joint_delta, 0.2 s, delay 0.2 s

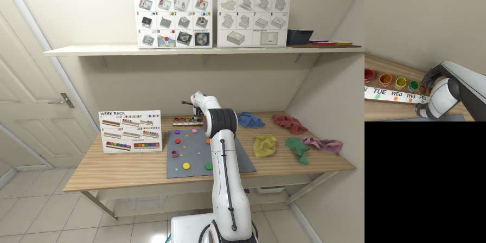R joints 2 45 67 -35 40 29, 866 -58 88, 1 0 -100, 91 -42 1, 62, tips 21 25 177, 34 108 178, 9 108 178, -14 57 91, -30 56 81. Torso joints 458. Base. Camera 29 149 736, 77 -7 -63, -9 -100 0

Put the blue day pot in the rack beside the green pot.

R532371701404464673500t500500500i500500500m500500500r500500502l501500503 B500500500
